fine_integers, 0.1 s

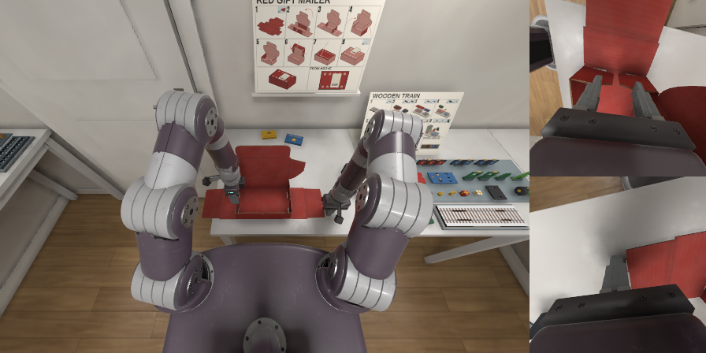R 342 -275 13, -1 0 -100, -1 100 0, 0. L 391 118 81, 1 0 -100, 100 1 1, 55. Base. Head 0 57. Camera 9 -2 811, 54 0 -84, 0 -100 0
34220,-27458,1280,86,-31364,-77,0,39138,11840,8097,22067,22249,120,5466,0,0,0,-5,10002

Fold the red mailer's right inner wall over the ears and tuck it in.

34272,-26828,1201,101,-31350,-86,8,39076,11925,7270,22123,22316,43,5570,12,6,-1,-4,9997
